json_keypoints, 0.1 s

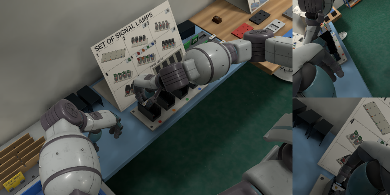R 671 121 81, 2 -2 -100, 100 -1 2, 16, tips 22 38 152, 30 75 154, 6 75 154. L 597 381 165, 1 0 -100, 1 100 0, 62, tips 21 -16 153, 30 -99 155, 5 -99 155. Base. Camera 62 722 1173, 44 -44 -78, -71 -71 0
{"right": {"points": [668.9, 123.2, 200.6, 652.9, 121.2, 80.3, 689.3, 120.9, 80.9], "thumb": [22.4, 38.4, 152.4], "index": [29.8, 75.1, 154.3], "middle": [6.3, 75.3, 154.1]}, "left": {"points": [596.8, 381.5, 285.3, 597.9, 422.1, 165.2, 597.0, 339.9, 165.5], "thumb": [21.1, -16.5, 153.0], "index": [29.8, -99.2, 154.8], "middle": [5.4, -99.0, 154.6]}, "base": [0.0, 0.0, 0.000]}

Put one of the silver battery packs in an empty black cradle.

{"right": {"points": [671.2, 105.5, 223.6, 649.0, 103.6, 103.2, 697.9, 103.3, 104.1], "thumb": [22.0, 34.2, 152.5], "index": [29.8, 83.0, 154.3], "middle": [6.3, 83.1, 154.1]}, "left": {"points": [596.8, 381.3, 285.2, 597.9, 422.0, 165.0, 597.0, 339.7, 165.3], "thumb": [21.3, -16.5, 152.9], "index": [29.7, -99.4, 154.9], "middle": [5.4, -99.1, 154.6]}}
